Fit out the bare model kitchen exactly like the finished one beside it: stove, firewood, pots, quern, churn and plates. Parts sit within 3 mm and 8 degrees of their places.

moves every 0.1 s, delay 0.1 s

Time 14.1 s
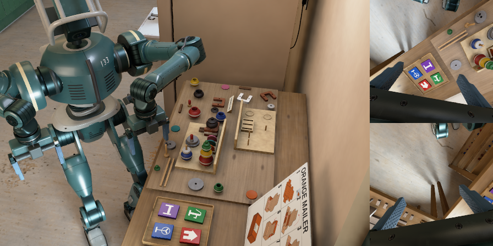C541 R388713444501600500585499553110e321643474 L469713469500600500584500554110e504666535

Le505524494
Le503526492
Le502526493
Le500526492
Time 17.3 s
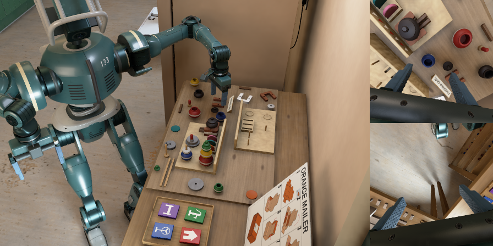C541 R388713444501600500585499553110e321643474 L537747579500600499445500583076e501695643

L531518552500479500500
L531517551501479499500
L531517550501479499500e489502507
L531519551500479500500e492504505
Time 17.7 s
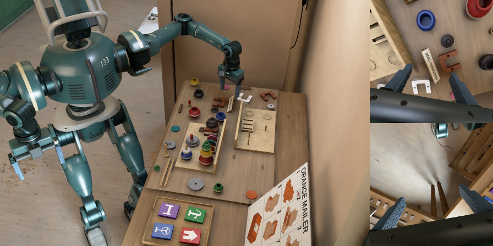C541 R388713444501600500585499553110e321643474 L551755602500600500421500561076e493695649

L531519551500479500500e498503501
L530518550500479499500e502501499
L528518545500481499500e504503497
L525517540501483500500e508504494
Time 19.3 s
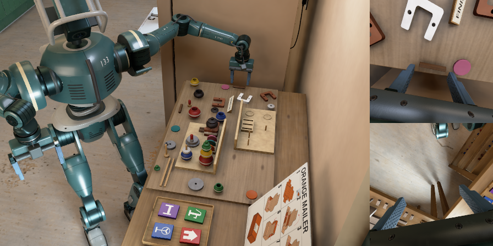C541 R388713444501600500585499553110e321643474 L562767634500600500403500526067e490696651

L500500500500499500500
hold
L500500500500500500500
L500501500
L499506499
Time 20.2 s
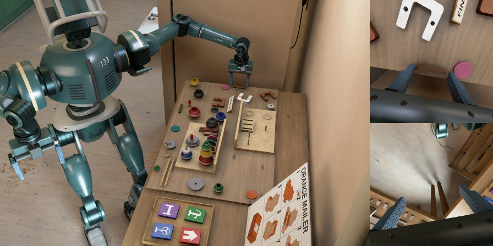C541 R388713444501600500585499553110e321643474 L562772634500600500403500524067e491698650

L500502500
hold
hold
L500500501500500500489
hold
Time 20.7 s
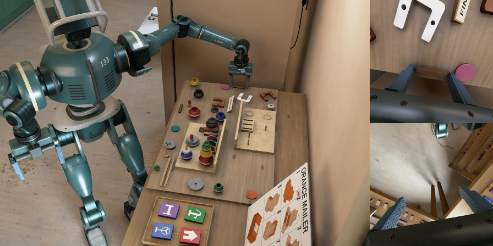C541 R388713444501600500585499553110e321643474 L562772634500600500403500524066e491698650

L500500500
hold
hold
L500500500500500500495
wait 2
L500491500
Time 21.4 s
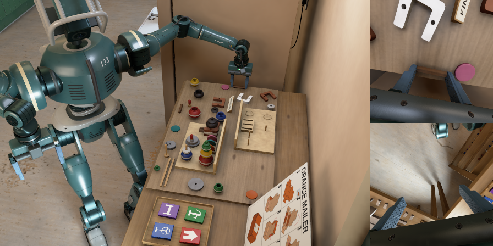C541 R388713444501600500585499553110e321643474 L562772634500600500403500524059e491698650

L500480496
L500473483
L502471467
L503475453e513497492
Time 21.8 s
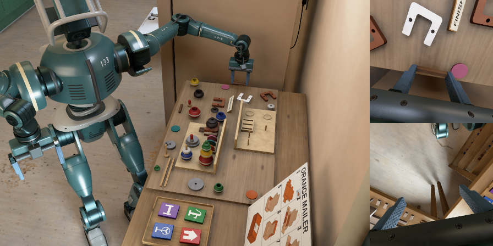C541 R388713444501600500585499553110e321643474 L562760624500600500403500524059e492695650

L503482446500499501500e518500488
L503487444e521500485
L503489442e525498481
L504491441e526498478
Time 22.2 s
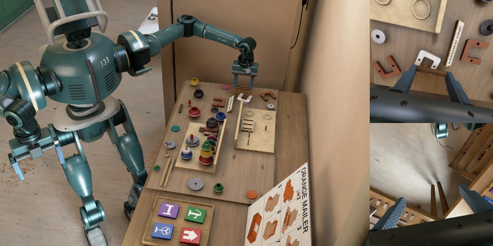C541 R388713444501600500585499553110e321643474 L563755602500600500403500523059e501695643

L504493440e526499475
L503495442499499499500
L503496442
L503497441
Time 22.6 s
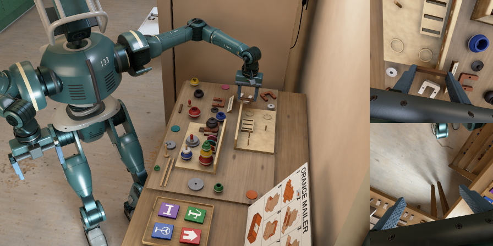C541 R388713444501600500585499553110e321643474 L564752573500600500403500522059e513694631

L504498441
L504499441500499500500
L503501441
L503505444
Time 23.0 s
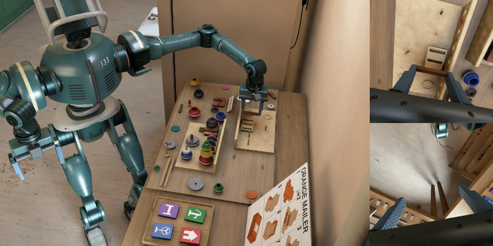C541 R388713444501600500585499553110e321643474 L565752547500600500402500521059e523693611

L503509451e513499459
L502513467e509500471
L501514483e504501484
L501509494
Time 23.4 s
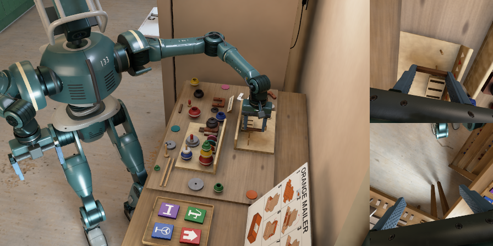C541 R388713444501600500585499553110e321643474 L566758534500600500402500521059e527694598

hold
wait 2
L500500500
L500501500
L501506500
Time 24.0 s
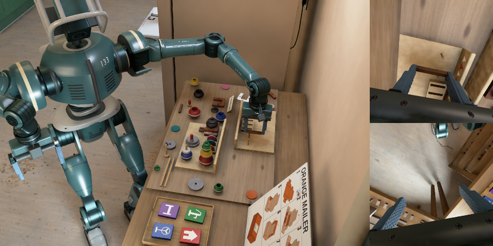C541 R388713444501600500585499553110e321643474 L566758534500600500402500521059e527694597

L502512501500499501500
L503516501
L503516500
L502513500
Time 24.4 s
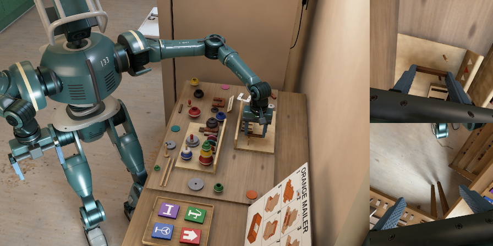C541 R388713444501600500585499553110e321643474 L567764534499600500402499521059e527695596

L501510500
L500510500500499500500
L500509500
L500505500
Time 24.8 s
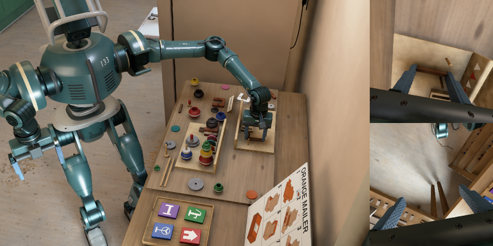C541 R388713444501600500585499553110e321643474 L568768534499600500402499520059e527697595

hold
hold
L500500500500500500516
hold
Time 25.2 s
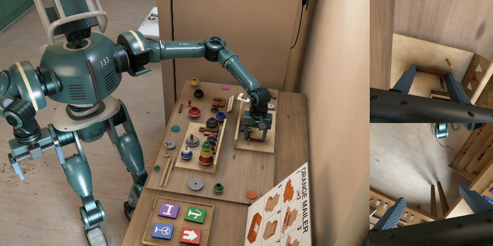C541 R388713444501600500585499553110e321643474 L567769534500600500402500520064e527697595

hold
L500500500
hold
hold
L500491500
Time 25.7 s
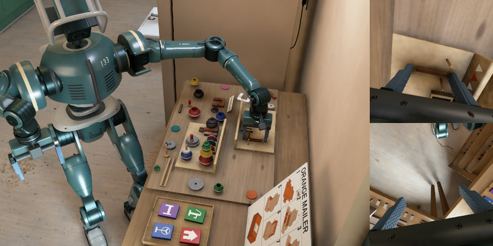C541 R388713444501600500585499553110e321643474 L567768535500600500402500520075e527697595

L499481501500501500500
L493470505499504500500
L486463510498508501500
L472466520496516501500
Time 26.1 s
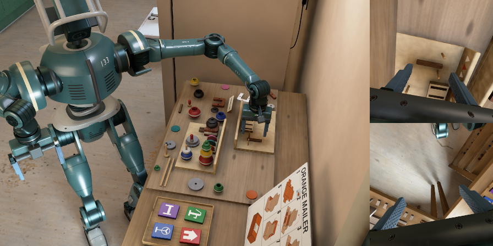C541 R388713444501600500585499553110e321643474 L564757537499600498403500526075e526694601

L460474528494523502500
L453485533494526504500
L450493535494528505500
L448500536494529505500
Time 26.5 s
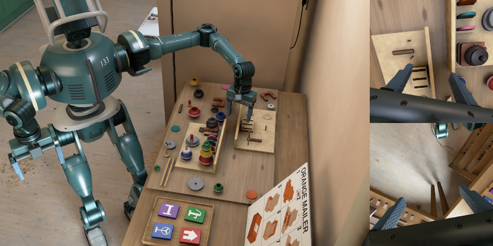C541 R388713444501600500585499553110e321643474 L545749550493599490420500560075e517693623

Re501500500 L447504537494529506500e468505543
L448507537495529507500
L447509537496529507500
L448510537497529508500
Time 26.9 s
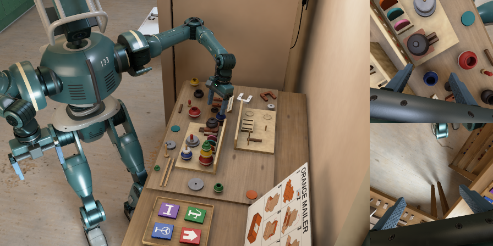C541 R388713444501600500585499553110e321643474 L523751567480597488453501588075e503695641

L448511537498529508500e467502525
L449513538499528508500e467502522
L451515537499527508500e467499520
L454518535500525508500e472494515
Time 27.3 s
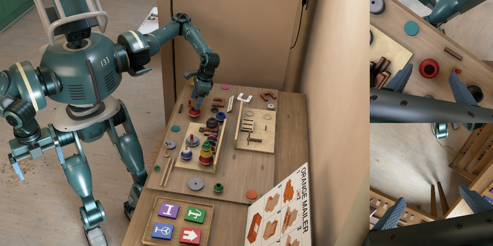C541 R388713444501600500585499553110e321643474 L498758585465594499498500600075e488695652

L462519529500521507500e480494510
L476518519501514504500e490496506
L488516510501507502500
L495510504
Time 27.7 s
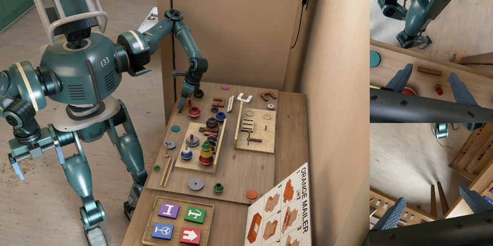C541 R388713444501600500585499553110e321643474 L489765593460592506516500599075e482693655

hold
L500500500500500500500
hold
L501501499
L501506497500499501500
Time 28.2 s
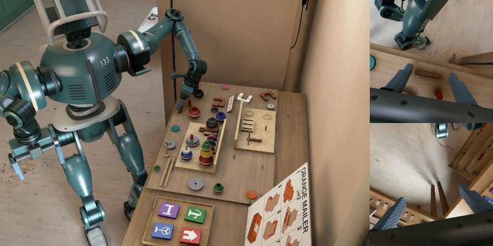C541 R388713444501600500585499553110e321643474 L489766593460592506516500599075e483693655

L502511496
L502513497
L500512499
L499507500
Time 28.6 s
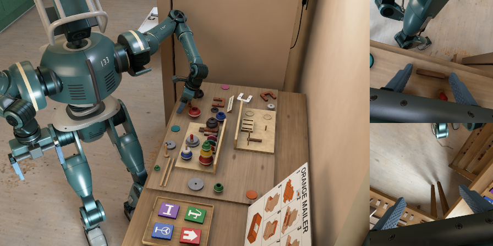C541 R388713444501600500585499553110e321643474 L489771592459591506516500599075e486693653

L500502500
hold
hold
L500500500500500500481
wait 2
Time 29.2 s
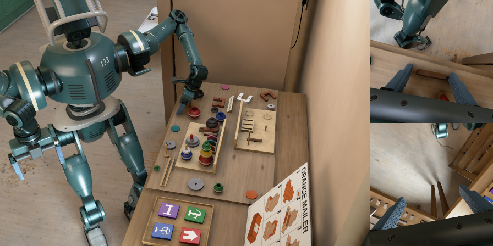C541 R388713444501600500585499553110e321643474 L489771592459591506516500599066e487693653

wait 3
L500500500500500500495
hold
hold
L501491500
L503480498500498500500e494502503
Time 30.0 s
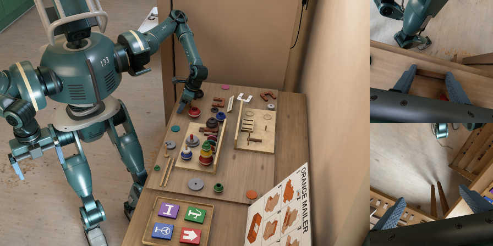C541 R388713444501600500585499553110e321643474 L489771592459591506516500599059e486693653

L510471491500493500500e498504501
L521467482500488500500e508506496
L533471473500482500500e520505490
L541477466500477500500e529505483
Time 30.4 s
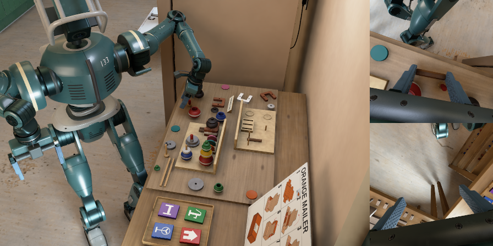C541 R388713444501600500585499553110e321643474 L496758586459591501502500600059e489695652

L544483463500474500500e531504480
L546487462500473500500e530501479
L546491462499474500500e528499478
L548493461499473499500e527499476
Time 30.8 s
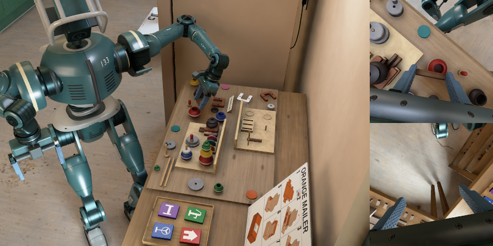C541 R388713444501600500585499553110e321643474 L518751567462591483460500591059e502695642

L548495462500473499500
L548497462500473499500
L549499462500473499500
L549500462500473499500
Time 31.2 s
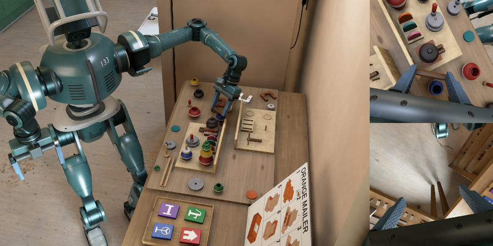C541 R388713444501600500585499553110e321643474 L539749550472591470426499568059e513694629

L548502463499473499500
L548506464499473499500
L545512467500476499500
L539517471500479499500
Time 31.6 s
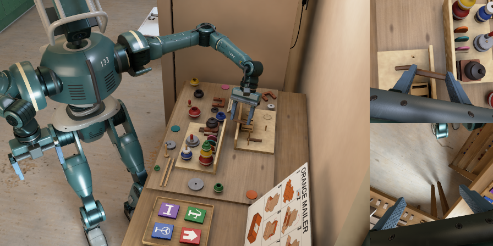C541 R388713444501600500585499553110e321643474 L557750536484591462408500538059e522694615

L526520482500486499500e510500477
L513519492500493499500
L505512498
hold
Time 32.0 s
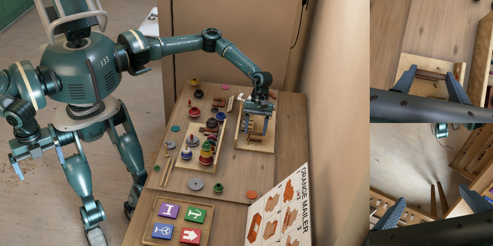C541 R388713444501600500585499553110e321642474 L566758529491591460402500521059e524694608

hold
hold
L500506501
L500512501
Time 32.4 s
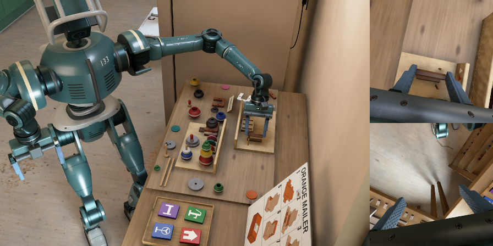C541 R388713444501600500585499553110e321642474 L566759529492591460402501521059e524694608

L500515501500499500500
L500514500
L500512500
L500510500
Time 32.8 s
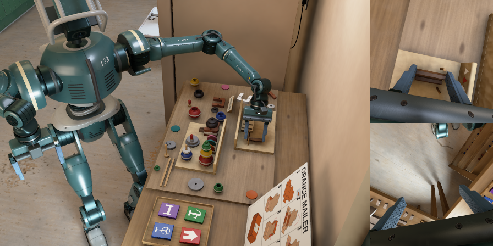C541 R388713444501600500585499553110e321642474 L566765529492591460402501520059e524696607

L500509500
L500508500
L500504500
hold
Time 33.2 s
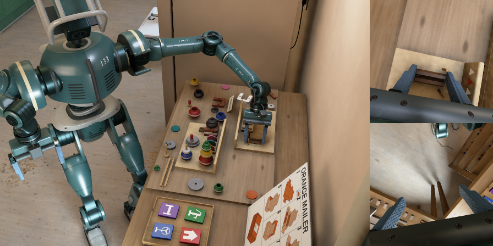C541 R388713444501600500585499553110e321642474 L567768529492591460402501520059e525696606

hold
L500501500501500500510
hold
hold
hold
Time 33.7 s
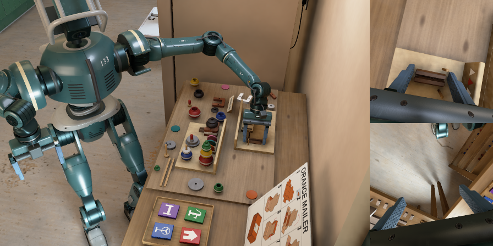C541 R388713444501600500585499553110e321642474 L566768529492592461402500520069e525696606

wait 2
L500491500500500500507
L500481502
L504473512501498500500
L508471524503495500500
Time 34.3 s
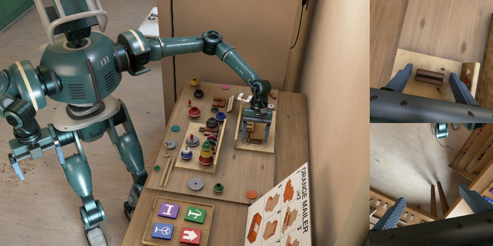C541 R388713444501600500585499553110e321642474 L567763530492592461402500520076e524695609

L513478539506492499500
L518487552508490499500
L520496560508488500500
L520502559508488500500
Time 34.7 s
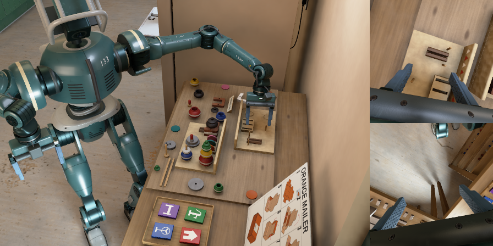C541 R388713444501600500585499553110e321642474 L573754549498595468400500507076e520693619

L520507560509488500500
L519509559509489500500
L518510559509489501500e495503508
L518510559508488501500e497503504
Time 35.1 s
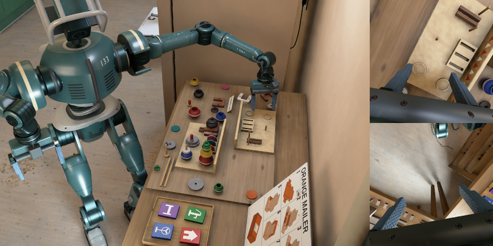C541 R388713444501600500585499553110e321643474 L582757575502598481401500489076e517694624

L518512558508488502500e500502499
L518512557508489502500
L516513553508490502500
L514512546507491502500
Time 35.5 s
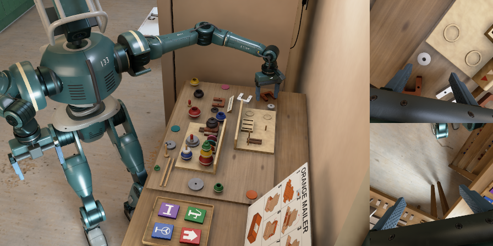C541 R388713444501600500585499553110e321643474 L590762601502600493404500472076e518695622

L510511532505494501500
L506510520503496501500
L503505509
hold
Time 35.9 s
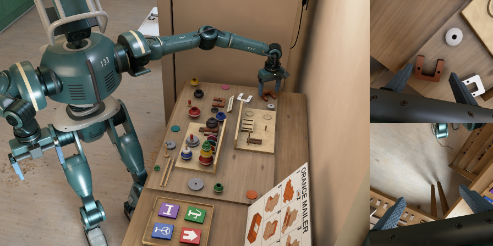C541 R388713444501600500585499553110e321643474 L594767613500600499407499464076e521696616

hold
hold
L500506501501499500500
L500511501
